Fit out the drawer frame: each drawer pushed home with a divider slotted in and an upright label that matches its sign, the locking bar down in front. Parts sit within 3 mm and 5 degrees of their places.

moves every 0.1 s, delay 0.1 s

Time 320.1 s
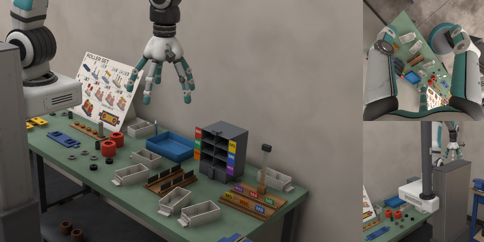C522 R492592548500600500426500568158t500410647i585472647m553573647r447573647l415472647e406491587

hold
Ri502499499l498499499
Ri510497495l490497495
Ri519494490l481494490
Ri518494489l482494489
Ri517495487l483495487
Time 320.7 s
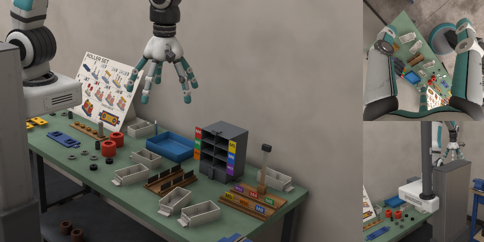C522 R492592548500600500426500568158t500410647i603466638m553573647r447573647l397466638e406491587

hold
Ri509497492l491497492
hold
Ri504498496l496498496
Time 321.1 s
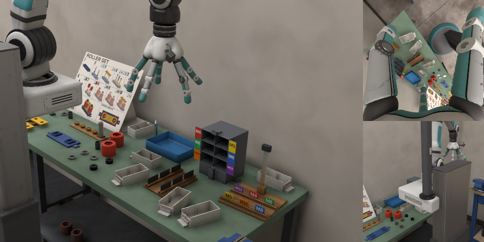C522 R492592548500600500426500568158t500410647i610464632m553573647r447573647l390464632e406491587

R500502504t500504500m498497500r502497500
R500505509t500507500m496494500r504494500
R501512519t500510500m494492500r506492500
R502520530t500510500m494492500r506492500
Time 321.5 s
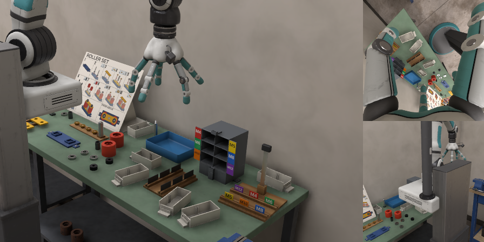C522 R492595552500600500426500568148t500418647i612463630m548566647r452566647l388463630e406491588

R502526539t500508500m494492500r506492500
R502529544t500506500m494492500r506492500
R502530545t500505500m494491500r506491500
R503530545t500506500m494491500r506491500
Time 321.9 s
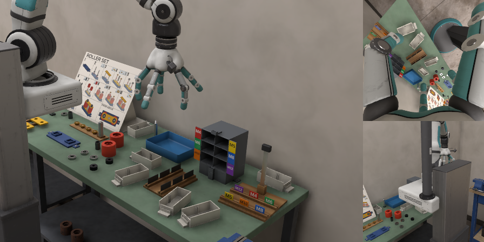C522 R493608570500600500426500568125t500427647i612463629m541556647r459556647l388463629e409491590

R503530545t500507500m494491500r506491500
R503530545t500508500m493491500r507491500
R502529543t500508500m493491500r507491500
R502527539t500508500m493491500r507491500
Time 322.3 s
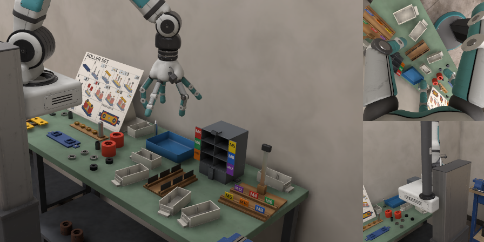C522 R493619588500600499426500568104t500435647i612463629m534547647r466547647l388463629e414492593

R501521531t500508500m493491500r507491500
R501513520t500508500m493491500r507491500
R500506510t500508500m493491500r507491500
Rt500509500m493490500r507490500
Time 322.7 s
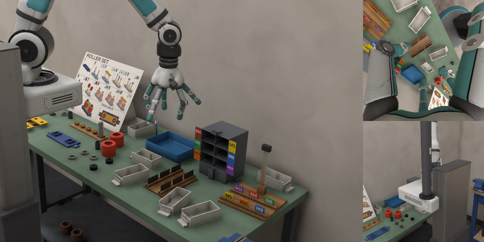C522 R494628600500600499426500568079t500446647i612463629m526536647r474536647l388463629e420494596

Rt500510500m493490500r507490500
Rt500511499m493490499r507490499
Rt500511499m493490499r507491499
Rt500511500m493491500r507491500
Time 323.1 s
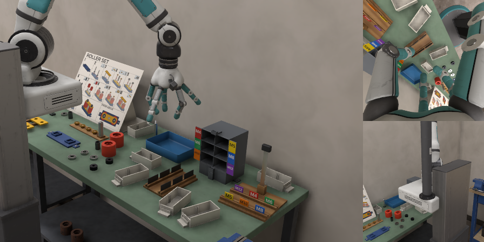C522 R494628600500600500426500568051t500458647i612463629m517524647r483524647l388463629e421494596

Rt500511500m493491500r507491500
Rt500511500m497496500r504493500
R499499499t500511500m497495499r503495499
Rt500511500m498496500r502496500
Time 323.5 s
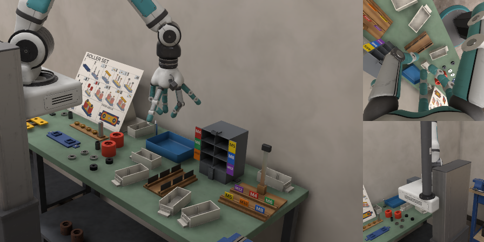C522 R494628600500600500426500568027t500473647i612463629m511516647r489515647l388463629e421494596

Rt500511500r502498500
Rt500512494i498501502m493490494r508489494l502501502
Rt500501500i501500500m499499500r501499500l499500500
Rt500500501r499502501
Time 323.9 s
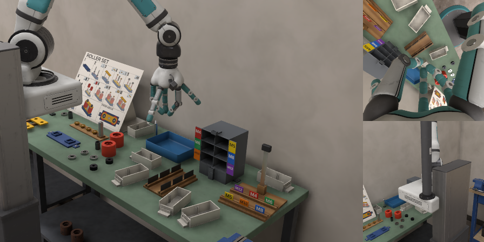C522 R494628600500600500426500568007t500487644i612463630m507508645r493508645l388463630e420494596

R500503500t500508496i499501501m495495496r505495496l501501501e500504500
R500508500t500499501i500500499m501502501r499502501l500500499e500509500
R499514499t500498502e500515500
R499519499i504499496l496499496e500519500
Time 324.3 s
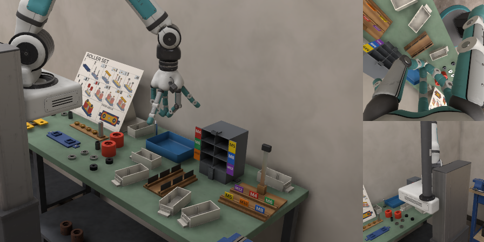C522 R494631600500600500426500568008t500488645i610464632m508509645r493509645l390464632e421496596

R499524500i504499496l496499496e502522500
R500524500e503522500
R500521500e501521500
R499521499e501521500
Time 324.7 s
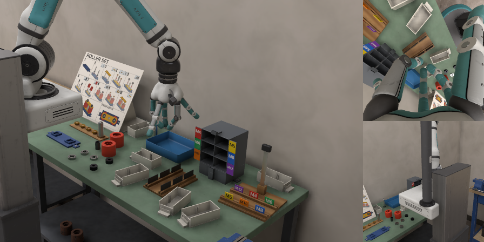C522 R494641600500600500426500568013t500485647i610464632m509512647r491512647l390464632e422505596

R499519499e499520500
R499519500e499520500
R499520500e500520500
R499520500e501520500
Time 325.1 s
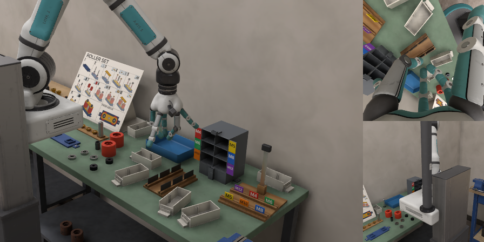C522 R494650600500600500426500568013t500485647i610464632m509512647r491512647l390464632e422515596

R500518499e499519500
R500519499e500520500
R499519500e500520500
R499518500e499519500
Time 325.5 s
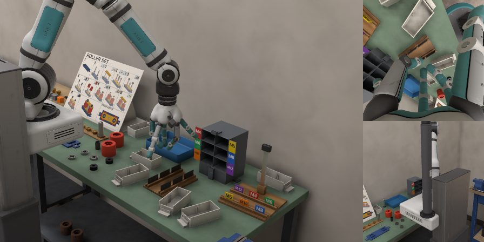C522 R494659600500600500426500568013t500485647i610464632m509512647r491512647l390464632e422523596

R499519500e500520500
R499519499e500520500
R499518499e499520500
R500515500e497519500
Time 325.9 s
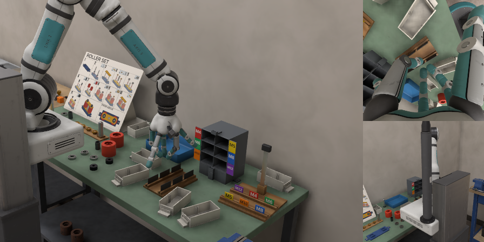C522 R494669600500600500426500568013t500485647i610464632m509512647r491512647l390464632e422534596

R500511500e496516500
Re497508500
hold
hold
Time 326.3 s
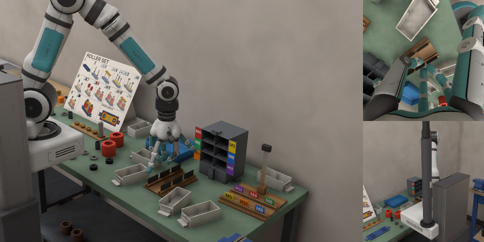C522 R494671600500600500426500568013t500485647i610464632m509512647r491512647l390464632e420539596

R499501500
hold
hold
R500502503
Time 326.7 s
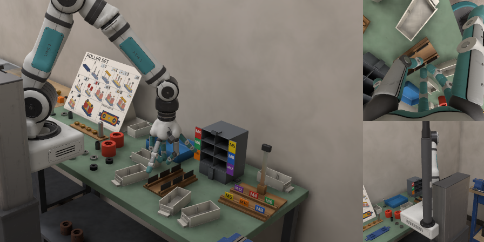C522 R494672600500600500426500568013t500485647i610464632m509512647r491512647l390464632e420538596

R500505507501500499500
R500511516502500498500
R501516525502500498500
R501519529502500498500
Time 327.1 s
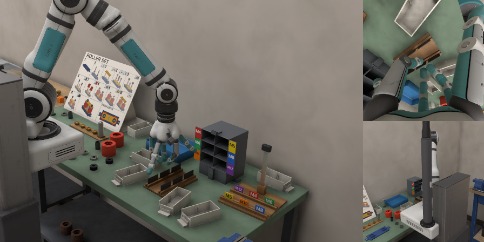C522 R494675605502600502426500568013t500485647i610465632m509512647r491512647l390464632e422539597

R501519529503500497500
R500515521
R500508512
R500503506
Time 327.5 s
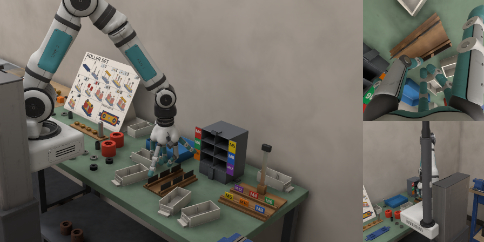C522 R494683617504600504426500568013t500485647i610465632m509512647r491512647l390465632e428542602

R499501502501501499500
R499500501
R499500500
hold
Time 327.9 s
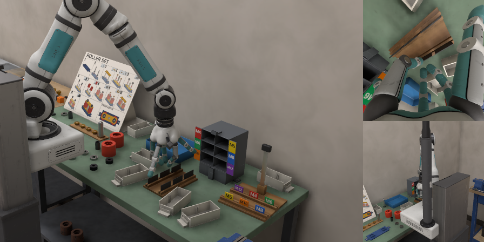C522 R494684618505600505427500568013t500485647i610465632m509512647r491512647l390465632e428542602

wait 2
R499505501
R498511503
R497515504
R497517503
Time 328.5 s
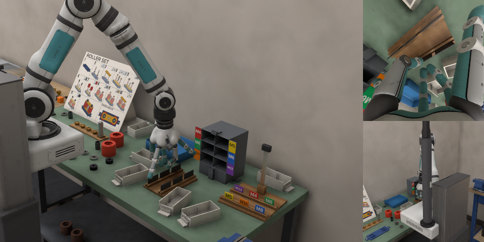C522 R494686618505600505427500568013t500485647i610465632m509512647r491512647l390465632e430543603

R499515502
R500511501
R500506500
hold
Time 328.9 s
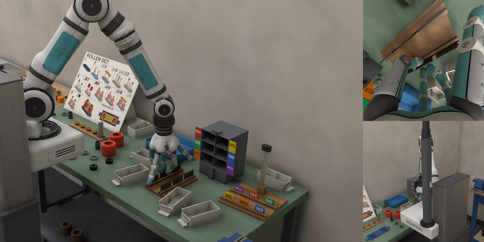C522 R494693620505600505427500568013t500485647i610465632m509512647r491512647l390465632e435546604

hold
hold
Rt500504500i503499497m497497500r502497500l497499497
Rt500505500m497496500r503496500
Rt500505500m496495500r503495500
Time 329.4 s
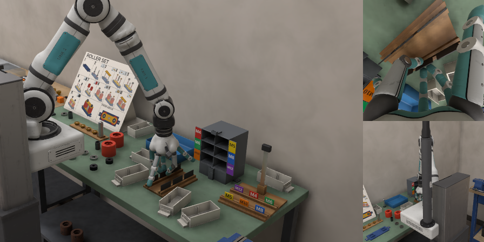C522 R493693620505600505427500568010t500487647i610465632m508511647r492511647l390465632e435546605

Rt500505500m496495500r504495500
Rt500505500m495494502r505494502
Rt500502499
Rt500504497i501499498m495495494r505495494l499499499
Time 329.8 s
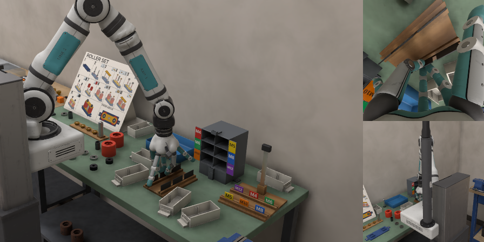C522 R493693620505600505427500568003t500492648i610464632m507508650r493508650l390464632e435546605

Rt500505496i498500502m495494492r505494492l502500502
R499496499i496501503l504501504
R499490499i496502503l505502505
R499485499500501500500i496502503r505496496l505502504
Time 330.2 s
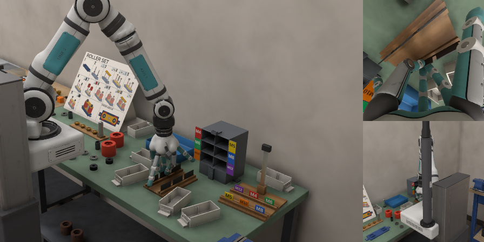C522 R493693620505600505427500568001t500492646i607465634m506507648r494506648l392465633e435546604

R500483499500503501500i494502504
R500483498500509501500i494502504l504501503
R500486495500517501500i494502504l504501503
R500489491499523502500i494502503l503501502
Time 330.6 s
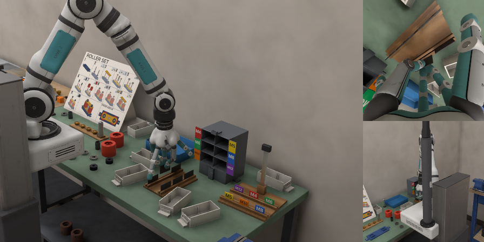C522 R494685619504600505434499575001t500493646i600468640m506507648r494507648l398467638e429542603

R502489486499527503500l501500500
R504490478500530503500i496501502
R505492467500530503500l502501501
R507496459500529503500l504502503
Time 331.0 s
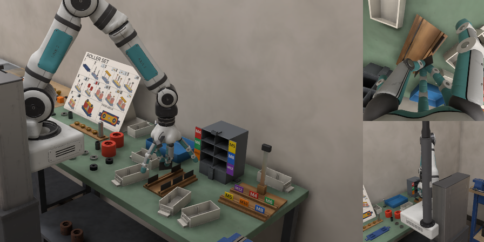C522 R495681613502600503466498594001t500493646i594470642m506507648r494507648l400467639e428542601

R509499453500528503500l505502503
R510502452500528503500
R511504456501529502500
R509506463501529502500l502500501
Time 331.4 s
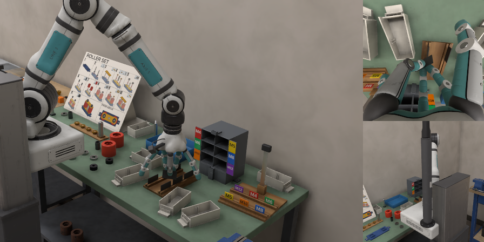C522 R500681591498600503515497599001t500493646i593470643m506507648r494507648l405469643e433544592

R508506470501526502500
R506504478500520502500
R503502487500513501500
R501500494500507500500
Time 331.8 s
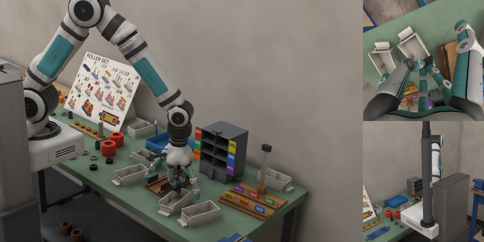C522 R503683580497600506547496588001t500493646i593470643m506507648r494507648l407469643e436547587

R500500497
R500500499500501500500
hold
hold
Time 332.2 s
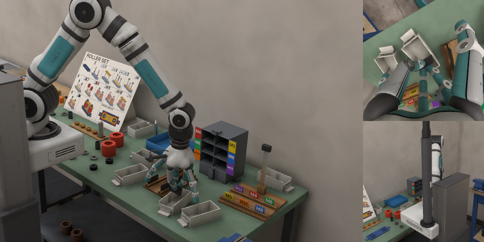C522 R504684578497600506553496585001t500493646i593470643m506507648r494507648l407469643e437547587

hold
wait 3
R499500500501500499500t500506496i501500500m494494495r505494495l499500499
R498501499t500510494m492490493r508490493
R498502499501500499500t500513492i499500501m490488491r510488491l501501500
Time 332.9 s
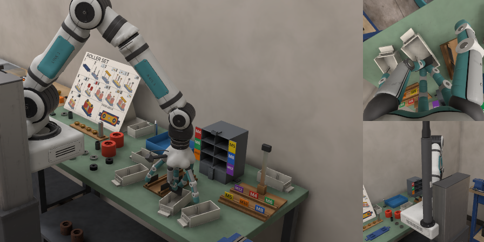C522 R504684578497600507553495585001t500493646i594470643m506507647r494507647l407469643e437547586

R499503500501500499500i497501501l502501501
R499503500m490488490r510488490l503501502
R499503500i498501501
R500502499i498501501l502501501
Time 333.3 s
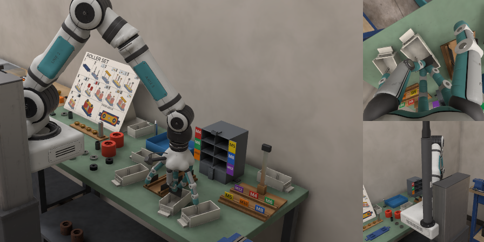C522 R504686578498600508553494585000t500493645i591470644m506507647r494506647l409470644e438548586

R502500498499500499500
R502499499499500498500
R500499500499500497500
R499500500498500497500
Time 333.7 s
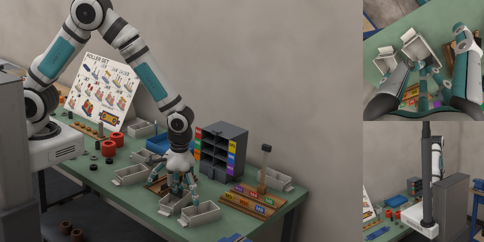C522 R505686578500600507552494585000t500493645i590471645m506507647r494506647l410471645e438547586

R499501500498500497500
R499501500499500498500
R499501500499500498500
R499502500498500497500
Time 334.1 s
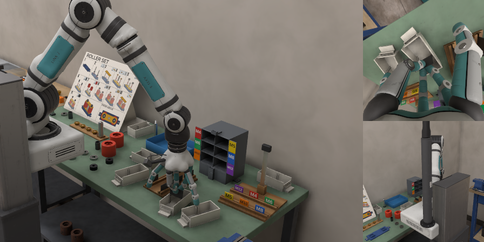C522 R505687578504600505552494585000t500493645i590471645m506507647r494506647l410471645e437547586

R498503501498500497500
R498505501498500498500
R499507500
R499510500500500499500
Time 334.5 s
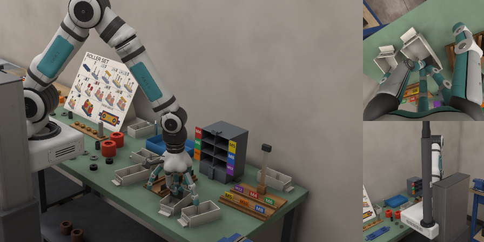C522 R505689578508600502552494585000t500493645i590471645m506507647r494506647l410471645e437547587

R498511500500500499500
R498510500499500499500
R499508500
R499505500t500511493l501500500
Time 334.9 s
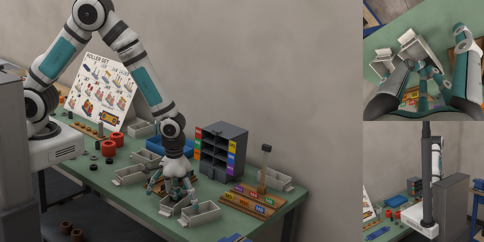C522 R504693578509600502552494585000t500493645i590471645m506507647r494506647l410471645e439549587

hold
hold
hold
Rt500506497m495494496r506494496
Rt500501500m500499500r501500500
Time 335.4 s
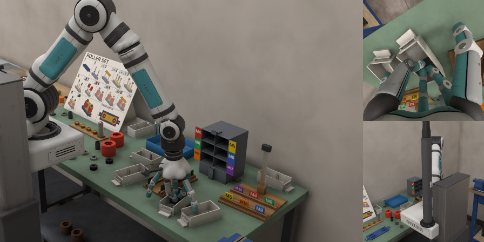C522 R504695578509600501552494585000t500493645i590471645m506507647r494506647l411471645e440549587

Rt500499500m500501500r500501500
Rm500500499r500500499
Rt500499499m500500499r500500499
Rt500499499i502499499m500501499r499501499l498500499
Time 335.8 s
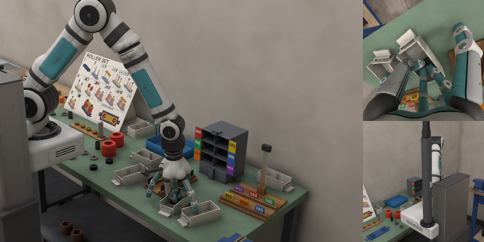C522 R504695578509600501552494585004t500491646i590471645m507508648r493508648l411471645e440549587

Rt500497499m501502499r498502499
Rt500497500
Ri505498497m501502500r499502500l494498497
Rt500499501i512496493r500501500l486495492
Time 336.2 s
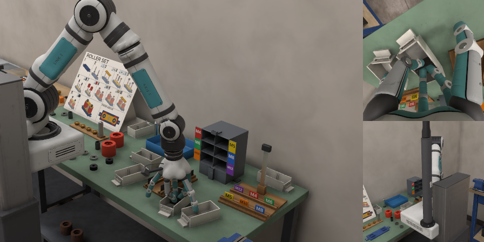C522 R504694578509600501552494585008t500489645i591470644m508509647r492509646l410471644e440549587

Ri516495490m500501500r501501500l487495492
Rt500499501i514495490l486495490
R499496500i510497492l490496492
R499491500i506498495l492498494
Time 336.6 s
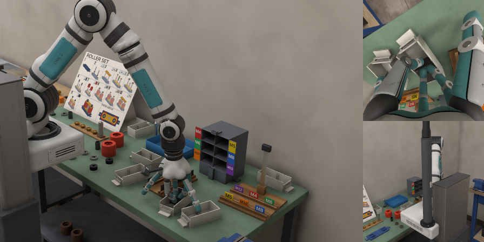C522 R504694578509600501552494585010t500487646i608465634m508511647r492511647l393465634e440549587

R503485502l496499497
R509480504501501501500
R520478507501503502500i501500499l499500499
R533480511502503503500
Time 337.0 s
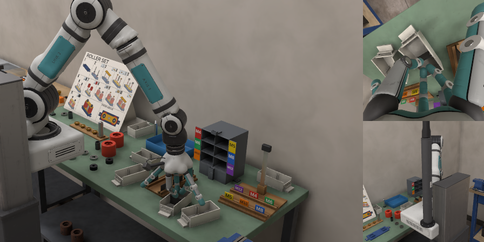C522 R506689579508600502553494585010t500487647i612463630m508511647r492511647l388464630e438547587

R541487512503503504500
R545493510503503504500
R547498510502503503500
R548500509502503502500i502499498
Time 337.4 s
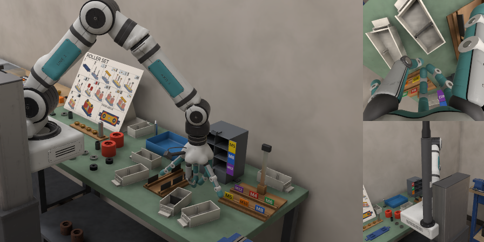C522 R523683584503600505557495582010t500487647i611464631m508511647r492511647l387464629e445553589

R547501510502502502500
R545501513502502502500
R542500515501502501500
R537500515
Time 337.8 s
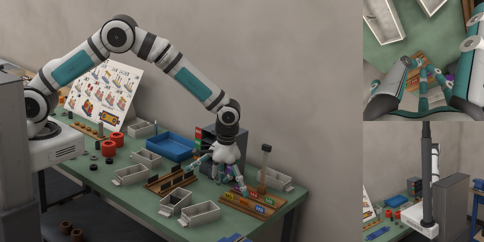C522 R544683590498600507560495580010t500487647i613463629m508511647r492511647l387464629e459566590

R527499513
R516499508501500500500
R507499504
R503499502
